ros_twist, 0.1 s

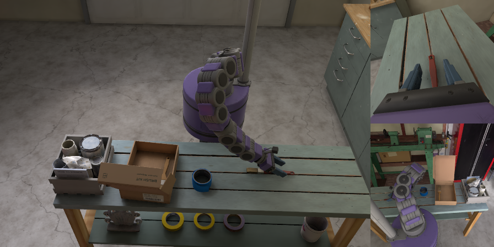R 409 304 35, 5 83 -56, 100 -5 0, 55. Base. Camera 1392 -115 1288, -71 -2 -70, -3 100 0

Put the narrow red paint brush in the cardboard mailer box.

twist: {linear: {x: -0.006, y: -0.002, z: -0.023}, angular: {x: 0.00, y: 0.00, z: 0.00}}
gripper: {position: 0.055}
cmd_vel: {linear: {x: 0.000, y: 0.000}, angular: {z: 0.00}}
